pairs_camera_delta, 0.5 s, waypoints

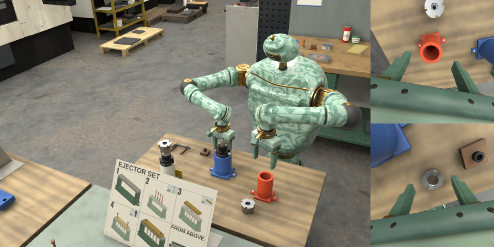R 184 131 1689, 5 86 51, -77 -30 57, 70. L 311 146 1345, 5 86 50, -58 -39 72, 80. Base. Camera 1035, -6 -85 -52

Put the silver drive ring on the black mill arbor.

R: position x=+0 y=+24 z=+15 rotation rx=-0.2 ry=-1.4 rz=-0.8 grip=-40 | L: position x=+0 y=+0 z=+0 | base forward=+0 left=+0 turn_left=+0.0
